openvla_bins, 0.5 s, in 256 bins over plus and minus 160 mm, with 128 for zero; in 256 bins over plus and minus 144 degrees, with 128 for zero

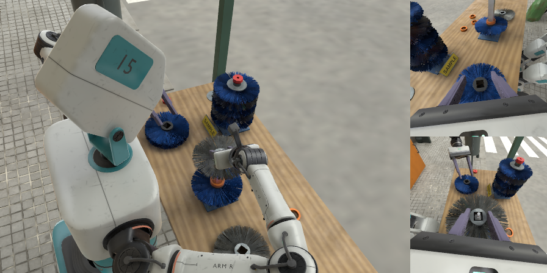R 53 51 1085, -25 -4 97, 95 -19 24, 51. L -158 -80 1373, 52 82 25, -62 56 -55, 75. Base. Camera 1078, 6 -67 -74

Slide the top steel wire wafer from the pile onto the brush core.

124 175 180 128 128 128 81 128 128 128 128 128 128 149 128 128 128
